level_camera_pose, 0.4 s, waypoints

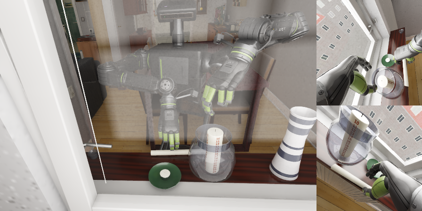R 29 484 571, 0 100 0, -3 0 -100, 33, tips 15 22 124, 24 71 125, 7 70 125, -10 40 66, -21 39 59. L 157 278 482, 1 100 1, 82 -1 57, 51, tips 15 -14 125, 24 -80 126, 7 -80 126, -10 -40 66, -21 -39 59. Camera 544, -3 48 88, 100 7 0
R507621393500600500497500400033t500500500i500500500m500500500r500500500l500500500 L539570370501600501582499557051t500500500i500500500m500500500r500500500l500500500

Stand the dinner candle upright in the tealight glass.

R507631393500600501496501400024t500505500i500495500m500495500l499500501 L539570370501600501582499557050
